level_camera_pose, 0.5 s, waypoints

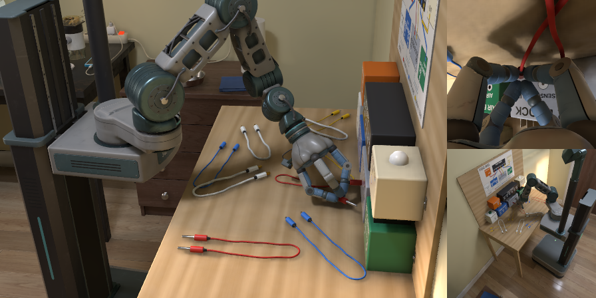R 244 732 1143, 52 66 -54, 83 -53 16, 6, tips 0 -17 155, 17 0 155, 0 8 151, -9 0 151. Base. Camera 1551, -2 47 88, 100 5 0
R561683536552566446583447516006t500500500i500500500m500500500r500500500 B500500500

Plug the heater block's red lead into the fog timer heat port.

R552660547566566463575447539000t500521488i467500477m500478483r522500483
